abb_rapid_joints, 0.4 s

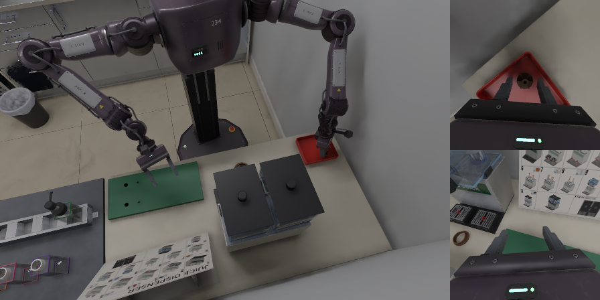R joints 56 98 -98 132 1 -25 -99, 441 -314 188, 74 14 -66, 18 -98 0, 74. L joints 76 55 -113 80 -47 -16 -29, 524 399 30, 23 16 -96, 60 -80 0, 52. Torso joints 800. Base. Camera 856 -222 1068, -44 16 -88, 39 92 -2
T_ROB_R: MoveAbsJ [56.1,98.5,-98.3,131.7,0.7,-25.3,-98.6], vmax, fine, tool0;
T_ROB_R: g_MoveTo 74.4;
T_ROB_L: MoveAbsJ [76.5,55.4,-113.0,80.3,-47.0,-16.4,-28.9], vmax, fine, tool0;
T_ROB_L: g_MoveTo 51.7;
Set_torso [800.3];
Set_base [0.0,0.0,0.0];

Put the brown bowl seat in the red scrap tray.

T_ROB_R: MoveAbsJ [56.2,98.5,-98.2,131.8,0.5,-25.3,-98.4], vmax, fine, tool0;
T_ROB_L: MoveAbsJ [82.9,57.5,-114.0,92.2,-53.0,-19.6,-25.0], vmax, fine, tool0;
